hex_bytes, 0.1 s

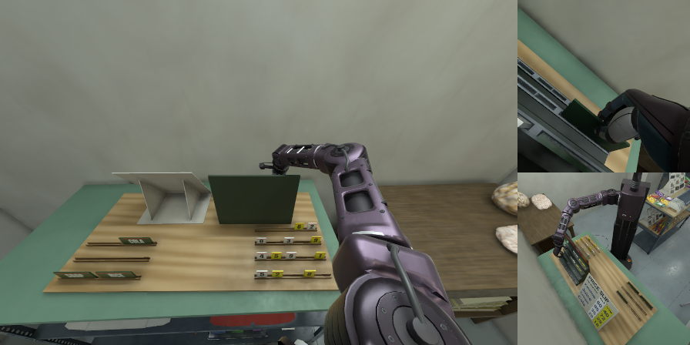R 77 541 580, 0 97 -26, 1 26 96, 0, tips 12 32 104, 20 44 105, 5 45 105, -8 36 47, -18 35 43. Base. Camera 683, 0 63 78, 100 0 0

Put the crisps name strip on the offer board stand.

8077F7810800800800FFF800800800800800800800800800800800800800800800800800800
